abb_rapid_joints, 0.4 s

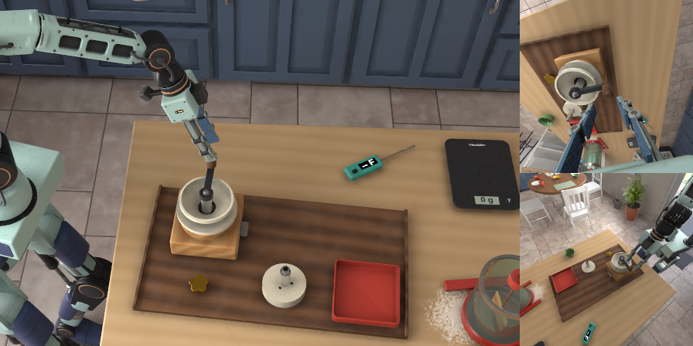R joints -38 3 -8 112 -16 46 26, 472 189 1149, 39 -2 -92, -22 97 -11, 48. Torso joints 394. Camera 828 -855 2551, -13 57 -81, 97 25 2
MoveAbsJ [-38.2,3.3,-8.2,112.1,-16.4,46.4,25.6], vmax, fine, tool0;
g_MoveTo 47.6;
Set_torso [393.8];

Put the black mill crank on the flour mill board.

MoveAbsJ [-38.1,6.2,-8.0,116.1,-17.8,40.5,28.2], vmax, fine, tool0;
